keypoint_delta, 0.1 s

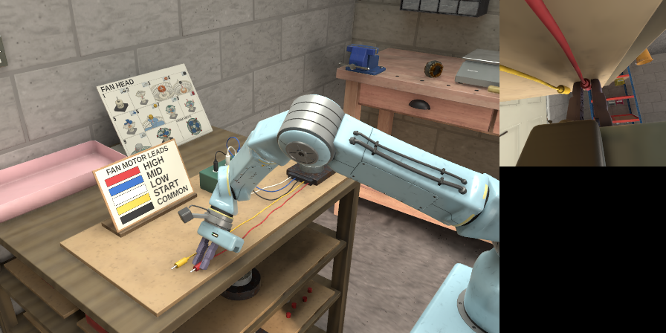R -116 657 836, -42 77 -49, 77 1 -64, 12. Base. Camera 1484, 0 45 89, 100 0 0

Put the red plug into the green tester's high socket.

R501477507512505500495506516 B500500500
